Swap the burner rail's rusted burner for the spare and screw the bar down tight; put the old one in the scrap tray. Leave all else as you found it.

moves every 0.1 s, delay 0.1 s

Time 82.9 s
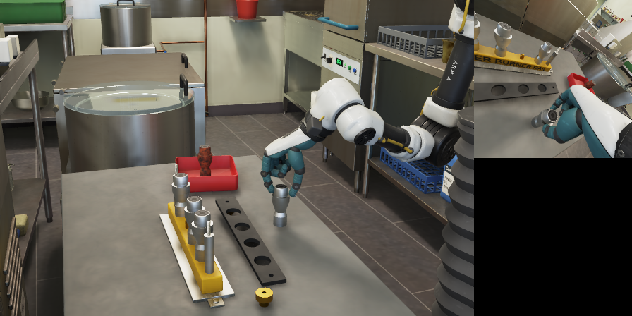C520 R525620521500600500407500538017t515524625i515567626m507543574r490540566l479539559e611602551

Rt500506500i500499500
Rt500503500
Rt500506498i501491498r500500499
Rt501511497i503484496m500500497r500500497l500500498
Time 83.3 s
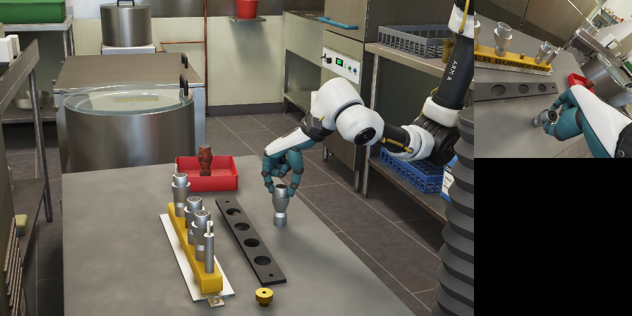C520 R525620521500600500407500538013t515528625i515567626m507544574r490540566l479539559e611602551

Rt501516495i503480494l501500497
Rm500500497r500500497
Rt502518495m500500497r500500497l501501497
Ri503482494m500500497r500500497
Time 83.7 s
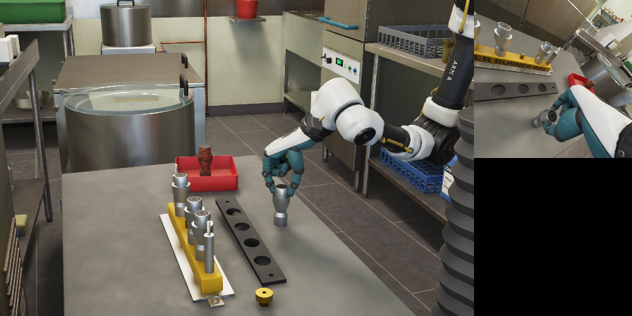C520 R525620521500600500407500538012t515528625i515564626m507544570r490540562l479539556e611602551

Rm500500497r500500497l500500498
R500497499m500500497r500500497l500500498
R500492499
R499484498500499500500m500500497r500501497l500501498
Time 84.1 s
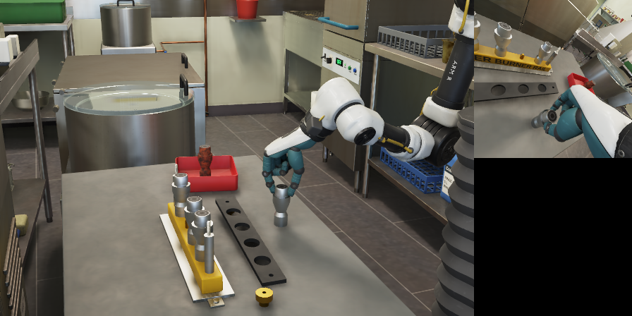C520 R525620521500600500407500538012t515527625i515564626m507544567r490540559l479540553e611602551

R493472495500496500500
R485463492500494500500m500500497
R474460487500492500500
R466464482500492500500m499501498r499501499l500501499
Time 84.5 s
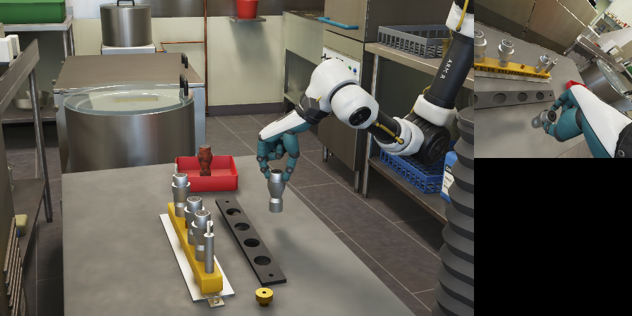C520 R519607518500600500405500531012t515527625i515564626m507544564r490541557l479540552e600600549

R460471479500492500500
R456476477500492500500
R455481477500491501500
R455485477500491501500
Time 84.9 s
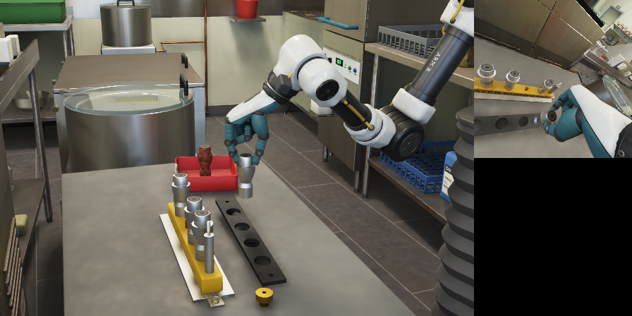C520 R501598509501600500402501519012t515527625i515564626m506545563r490542556l478541551e583594538

R454490477500492501500
R455496477500492501500
R461505480500492501500
R471512485500494501500
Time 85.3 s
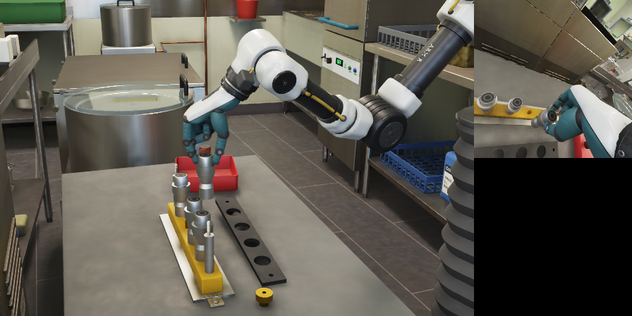C520 R483597500501600500400501508012t515527625i515564626m506545563r490542556l478541551e572585528

R485517491499496501500
R495516496
R501511500500499501500
R502503500
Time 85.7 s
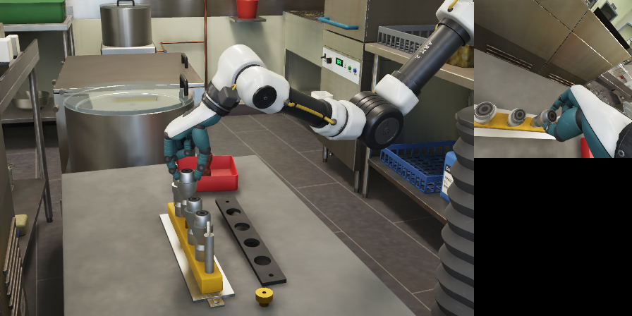C520 R478604498500600500400500504012t515527625i515564626m506545563r490542556l478541551e572585527

hold
hold
hold
hold
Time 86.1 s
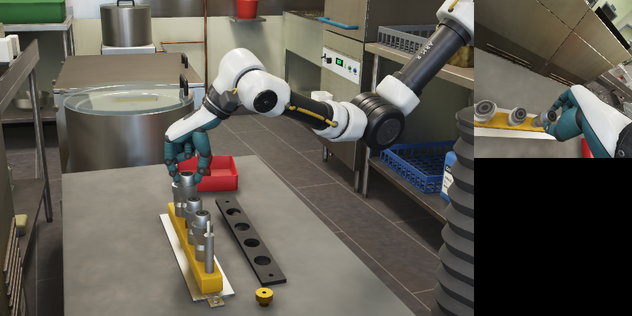C520 R478604498500600500400500504012t515527625i515564626m506545563r490542556l478541551e572585527

hold
hold
R502496500
hold
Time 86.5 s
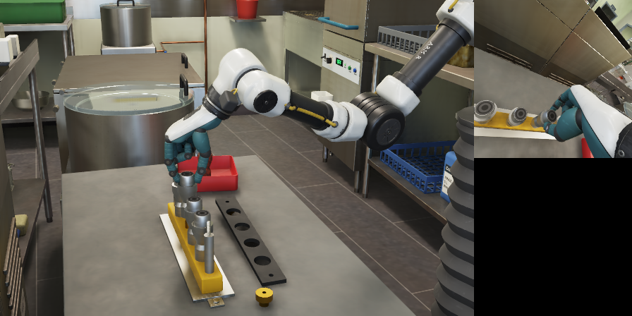C520 R478604498500600500400500504012t515527625i515564626m506545563r490542556l478541551e572585527

hold
hold
R501499501499500500500
R501501502
R501504501499500500500
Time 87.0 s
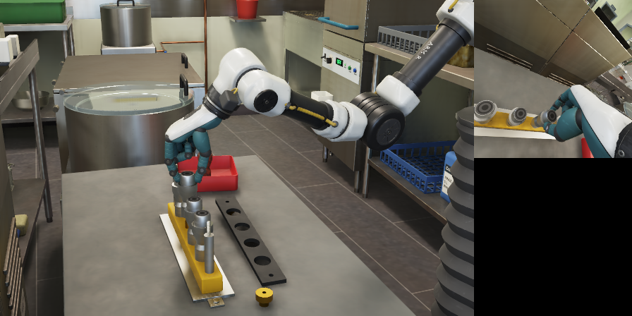C520 R478605498500600499400500504012t515527625i515564626m506545563r490542556l478541551e572585528

R501507500
hold
R502500500
hold
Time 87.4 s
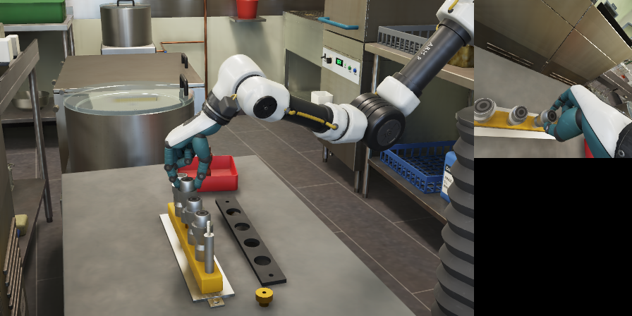C520 R478607498500600499400500504012t515527625i515564626m506545563r490542556l478541551e573585528

hold
R502498500t503523492i504478492r500501499
R502500500t503524492i504477491
R502505500
R501510499i504476491
R502514499
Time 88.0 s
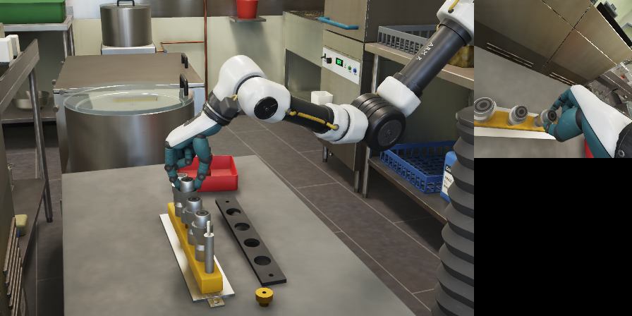C520 R478608498499600499400499504012t516528624i515564625m506545562r490543556l478541551e573586528

R502517500
R502519500
R502519500
R503516500
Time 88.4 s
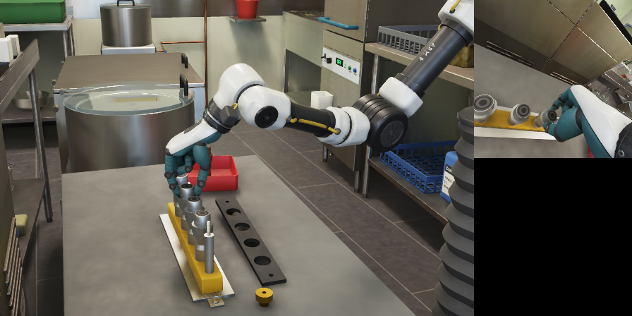C520 R478611498499600498400499504012t515527624i516563625m506545562r490543556l478541551e574586528

hold
hold
R502518500
R502520500
hold
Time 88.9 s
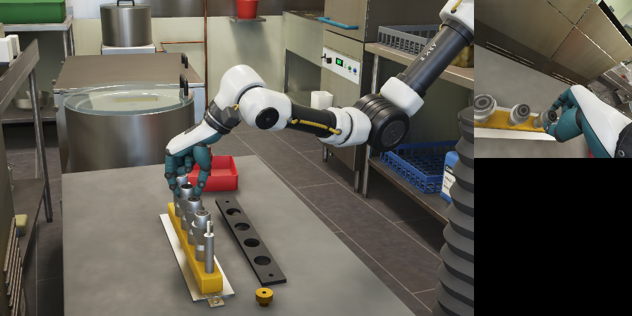C520 R478612498498600498400498503012t515527624i516563625m506545562r490543556l478541551e574586529

hold
hold
R503513500
R503507500
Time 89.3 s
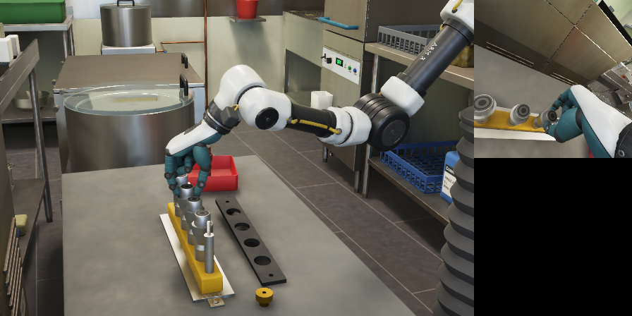C520 R478612498498600498400498503012t515527624i516563625m506545562r490543556l478541551e573586528

R502500500
R502495500
R502494500
hold
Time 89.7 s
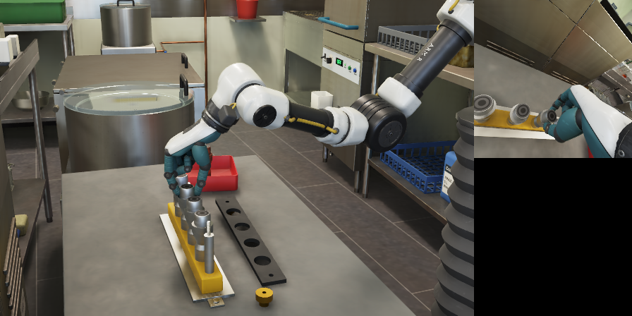C520 R478611499500600499400501504012t516527624i516563625m506545562r490543556l478541551e573586528

hold
R502495499
hold
hold
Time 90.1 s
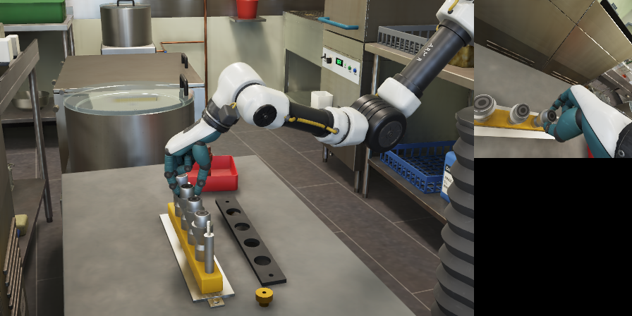C520 R478611498500600499400500504012t516528624i516563625m506545562r490543556l478541551e574586528

hold
R501497500t500512497i501488496
Rt500499500i500499500
Rt500498500i500502500
Rt500496500i500504500
Rt500491500i500511500m500500502r500499502l500499502
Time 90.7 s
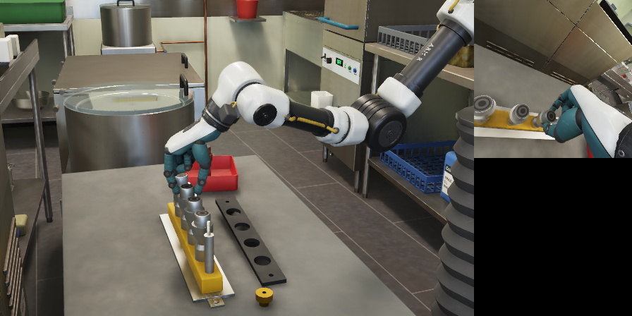C520 R478610498500600499400500504016t515525625i516566626m506545562r490543556l478541551e573586528

R502497500t500480500i500522500m500499507r500497503l501497503
R502490500t500483500m500499509r500498506l500498505
R502482500m500499507r500499504
R502474500t500497500m500500505l500500502
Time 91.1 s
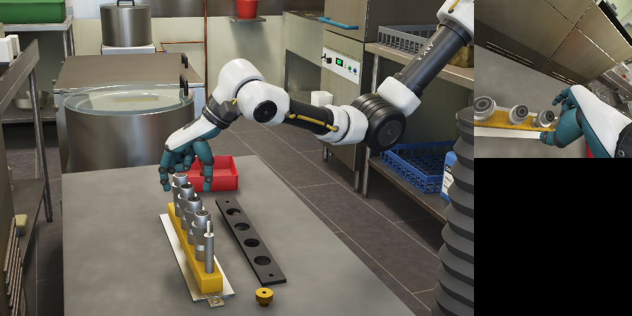C520 R478607498500600499400500504044t515507625i516587626m506543571r490540561l478539556e573585528

R505471499500499500500r500500502l501500502
R515476500501497500500m500500502r500500502
R526486500502494500500r500500502l501500502
R539499501502492500500r500500502l500500502
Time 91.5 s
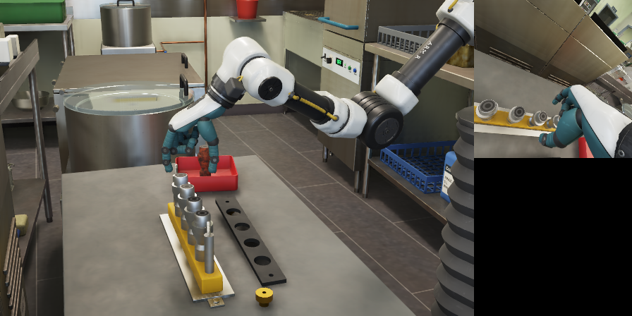C520 R483599499500600500400500499045t515506625i516588626m506543574r490540563l479539558e573586529

R547510501502491500500r500500502
R548521501502490500500r500500502
R544528500503490500500
R538537499503490500500l501500501
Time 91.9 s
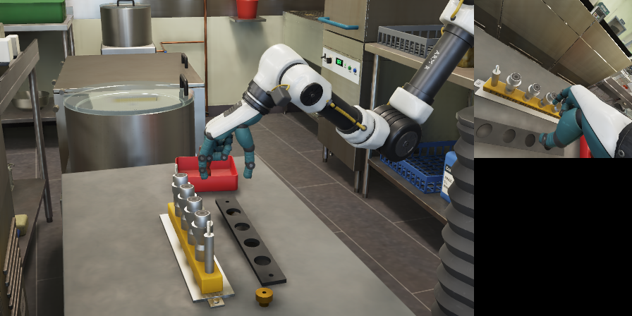C520 R501606499499600503401499486045t515506625i516588626m506543574r490540566l478539559e587596536

R530541498502490500500
R517544499502491500500
R507543498502492500500
R498534498502493500500
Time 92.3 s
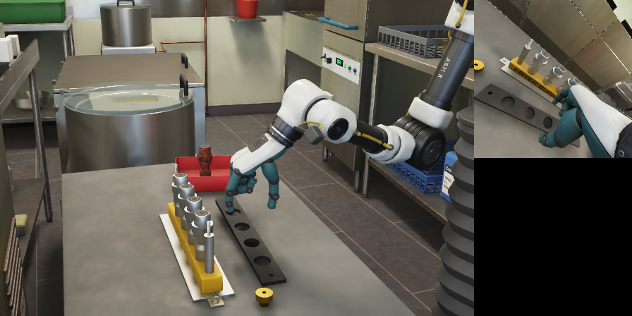C520 R509624499498600506404500473045t515506625i516588626m506543574r490540566l479539560e600601540

R494522498501495501500
R495510499
R499503499500499500500
hold
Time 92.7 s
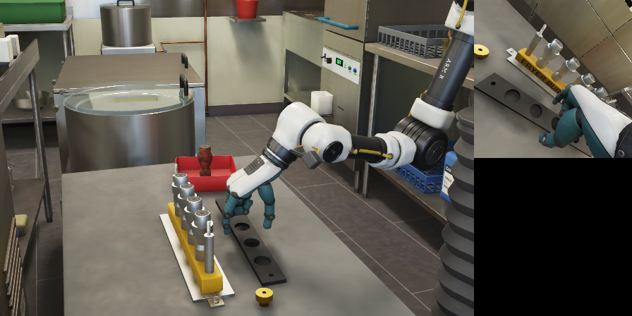C520 R507631499497600507405500469045t515506625i516588626m506543574r490540566l479539560e600601540

hold
hold
R501503500t500503500i500496500
R501507500
R501511500i500496500
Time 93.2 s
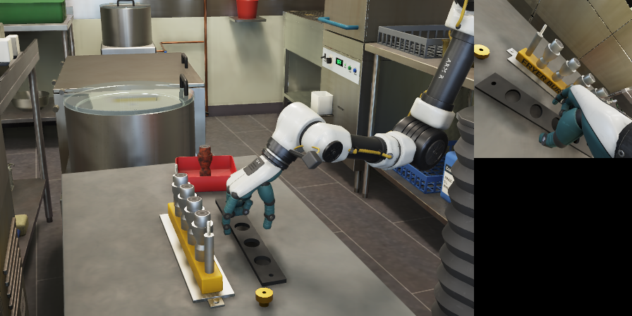C520 R507632499498600507405500469043t515507625i516586626m506543574r490540566l479539560e600601540

R501510500t500502500i500496500
Rt500502500i500496500
Ri500495500
Rt500502500i500495500
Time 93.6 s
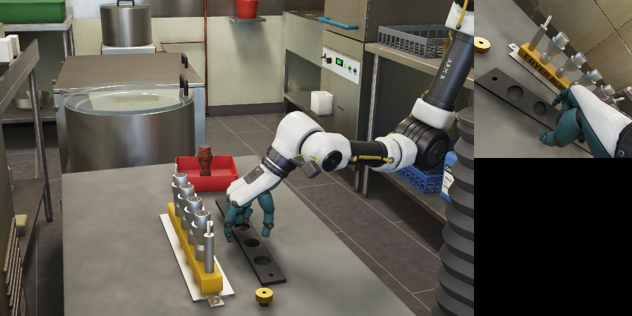C520 R507635499498600507405500469038t515510625i516581626m506543574r490540566l479539560e601601541

R501499499t500503500i499495500
Ri499495500
Rt500504500i500495500
Rt500504500i500500499
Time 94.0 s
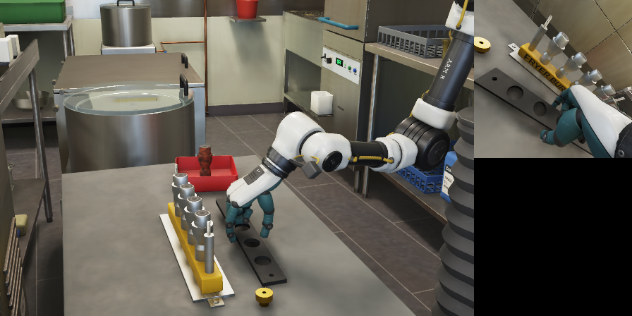C520 R507635499498600507405500469032t515513625i515576626m506543574r490540566l479539560e601601540

Rt500504500i500501500
Rt500505500
Rt500505499
Rt500501500
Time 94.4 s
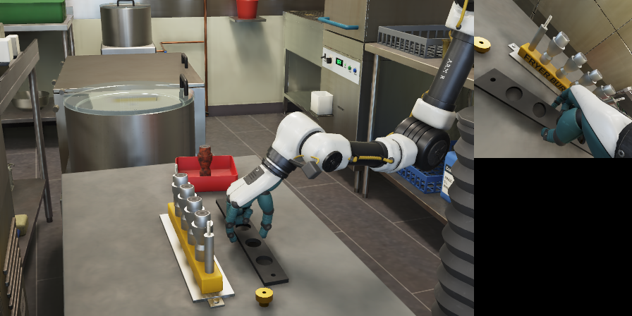C520 R507635499498600507405500469028t515517625i515576626m506543574r490540566l479539560e601601540

Rt500506499i501493499l500500499
Rt500512498i501486497m500500497r500500497l500500498
Rt501517496i502482496l501500497
Rm500500497r500500497
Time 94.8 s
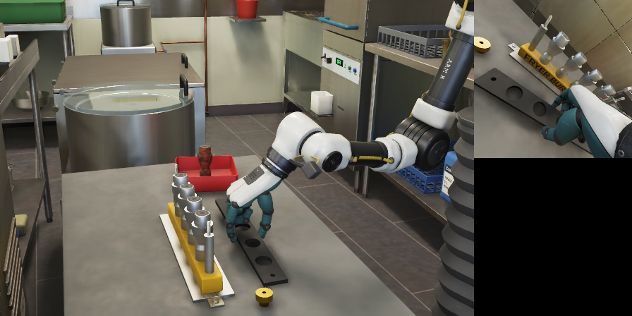C520 R507635499498600507405500469025t515519624i515574625m506543572r490540564l479539558e601601540

R500498499t501518496i502483496m500500497r500500497l501501497
Rm500500497r500500497
Ri502483497m500500497r500500497l500500498
Rm500500497r500500497l500500498
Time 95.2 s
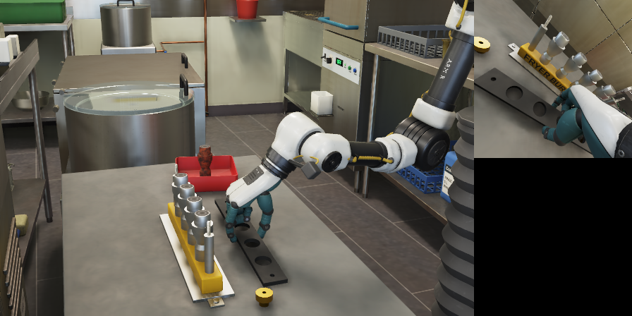C520 R507635499498600507405500469025t515520624i515574625m506543568r490540561l479540555e601601540

hold
Rm500500497r500501497l500501498
R501495500
R501489500
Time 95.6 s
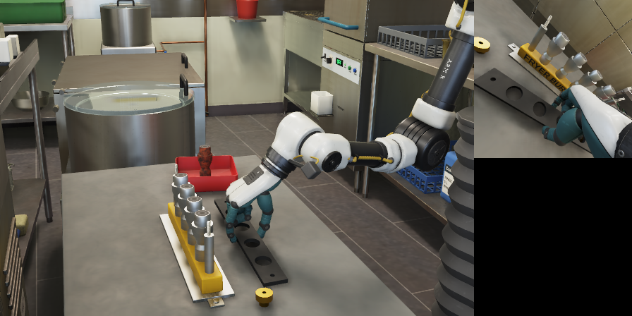C520 R507635499498600507405500469025t515520624i515574625m506543565r490541557l479540552e601601540

R499478499m500501498r500501499l500501499
R496465498499500500500
R491454497498500500500
R484449496498500500500t502517497m500501499r499501499l500501499
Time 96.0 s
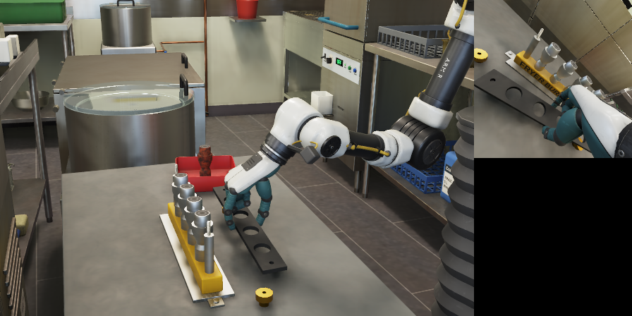C520 R505624498498600506405500469025t515520624i516574625m506544563r490542557l478541552e596599540

R477449493498500499500
R471453491498501499500
R466458489498501499500
R462463488498500499500
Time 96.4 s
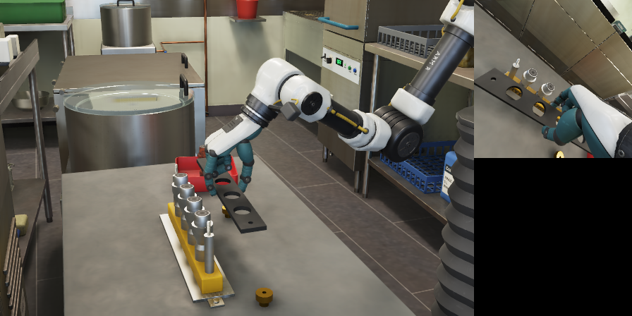C520 R494605495499600503405500469026t516520624i516574625m506545562r490542556l478542551e581592534

R465474489498500500500
R472489491498500500500
R482503494
R492512497499500501500
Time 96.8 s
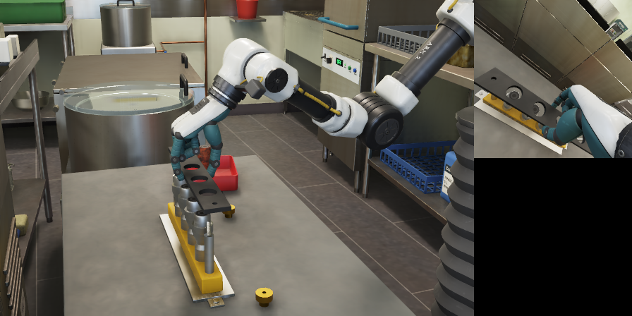C520 R481601491501600501405501469025t516520624i516574625m506545562r490542556l478542551e571584528

R499512499
R502507500
hold
hold
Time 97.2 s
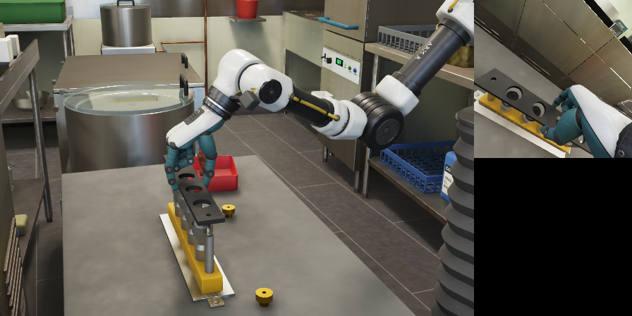C520 R481605491500600500405500469026t516520624i516574625m506545562r490542556l478542551e572585528

hold
hold
hold
hold
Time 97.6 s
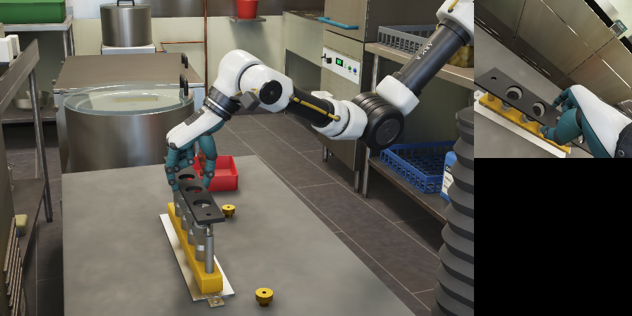C520 R481605490500600500405500469025t516520624i516574625m506545562r490542556l478542551e572585528

R502497500
hold
R502497500
hold
hold
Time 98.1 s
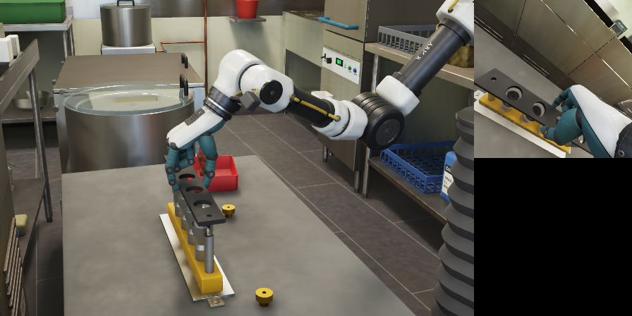C520 R481605491500600500405500469025t516520624i516574625m506545562r490542556l478542551e572585529

R501497500499500499500
R501498501498501499500
R501499501
R502502500
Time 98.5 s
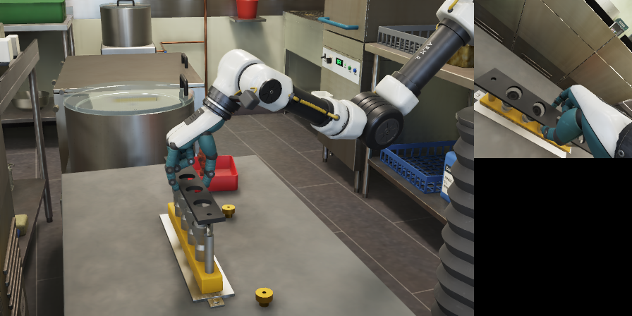C520 R481605491501600498405500470025t516520624i516574625m506545562r490542556l478542551e572585529

R501501499
R501501499
hold
R502498500
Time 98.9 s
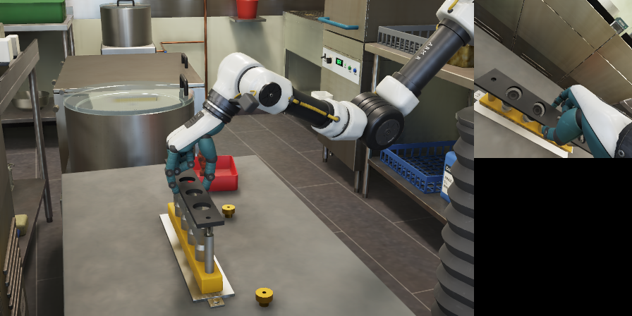C520 R481606491501600498405500470025t516520624i516574625m506545562r490542556l478542551e572585529

hold
hold
hold
R501498500
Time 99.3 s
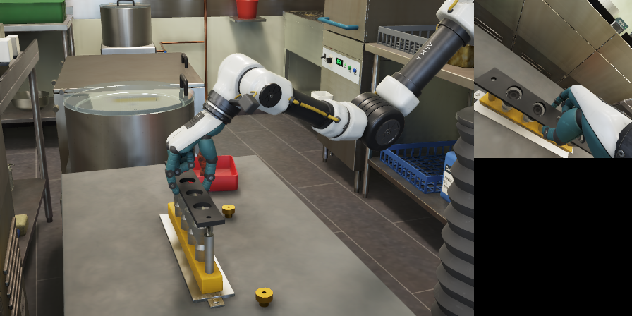C520 R481606491501600498405500470025t516520624i516574625m506545562r490542556l478542551e572586529

R501499500
R501501500
R501502500
R502503500
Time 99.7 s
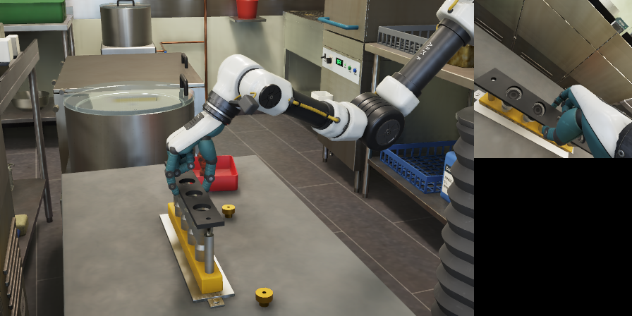C520 R481607491501600498405500470025t516520624i516574625m506545562r490542556l478542551e573586529

R502504500
R502504499
R501503499
R501503499
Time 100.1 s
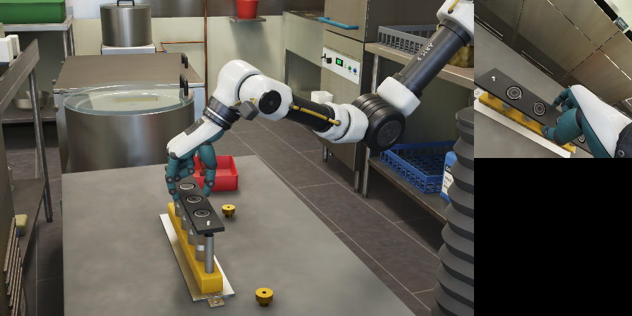C520 R481610491501600498405500470025t516520624i516574625m506545562r490542556l478542551e573586529

R502504500
R502503500
hold
hold
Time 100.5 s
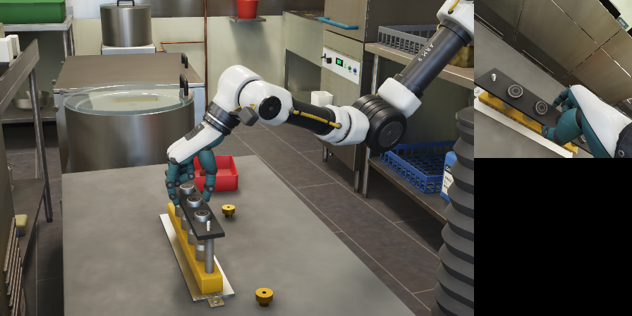C520 R481612491501600498405500470026t516520624i516574625m506545562r490542556l478542551e574587530

R501499500t501516497i501484497r500501500
R501500500t500507499i500493499
Rt500499500i500501500r500499500
R502499500t500497500i501503500r500499500
Rt500496500i500504500
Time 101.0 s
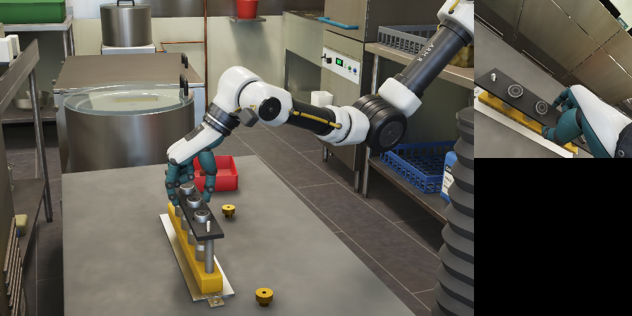C520 R481612491501600498405500470028t516518624i515576626m506545562r490542556l478542551e574587530

R502496500t500495500i500505500m500499504r500499502l500499501
R501489499i500503500m500499506r500499506l501498505
R502480500500499500500r500499505l500498504
R507472503500496500500m500500506l501498504
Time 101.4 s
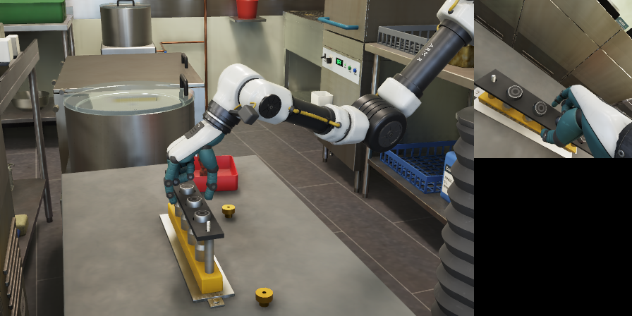C520 R481609491501600498405500470034t516513624i515580626m506544568r490541561l478540555e573586530

R514468507500493501500m500500506r500500502l501499504
R525476515500491501500m500499505r500500502l501500504
R535489523500489500500r500500502
R538505530501488500500m500500501r500500502l500500502
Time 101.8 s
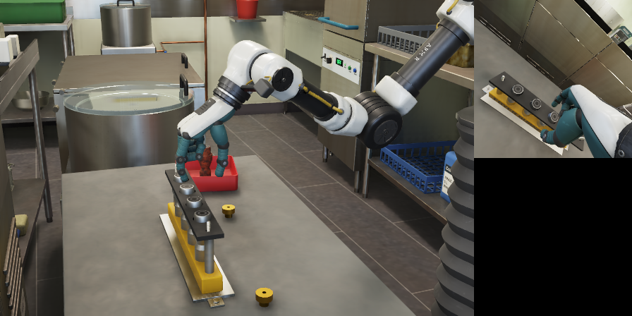C520 R489600496500600498409499459034t516513624i515580626m506543574r490541563l479539559e575588541

R536516534501488500500t499500500r500500502
R530526536500487499500r500500502
R524531537500487499500
R514535537500487499500
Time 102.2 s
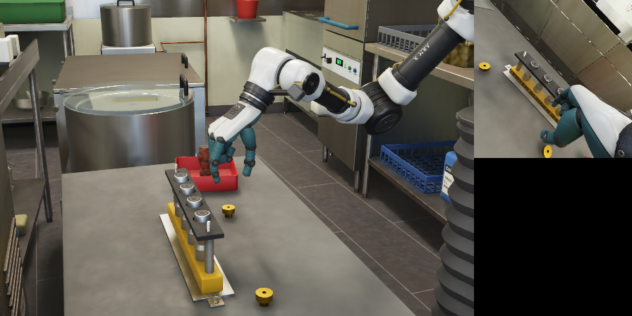C520 R501610511500600499418500443035t515513624i515580626m506544574r490540565l479539560e582585572

R505536536500488500500
R496536534500488500500
R490534531500489500500
R487526523500491500500
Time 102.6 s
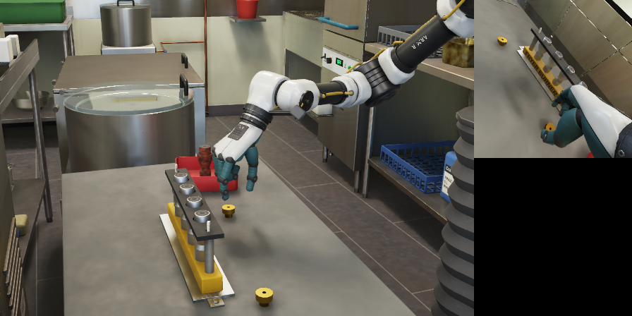C520 R501625525500600500429500430035t515513624i515580626m506544574r490540566l479539560e584576587

R489517515500494501500
R494507506500497501500
hold
hold
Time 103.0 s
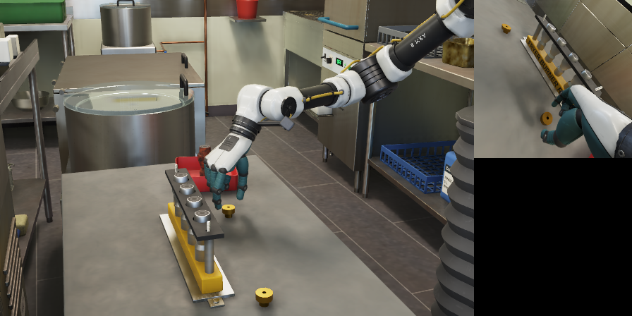C520 R497630529500600499433499426035t515513624i515580626m506544574r490540566l479539560e583576586

R501498500
hold
R501501500t500505500i499495500
R501506499
R501510499t500505500i500495500
